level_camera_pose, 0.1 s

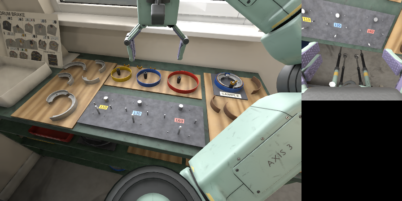R 15 196 339, 0 100 0, 100 0 -4, 120. Base. Camera 489, 0 74 67, 100 0 0
R504549335500600500600500496120 B500500500

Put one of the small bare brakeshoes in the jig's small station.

B512538488
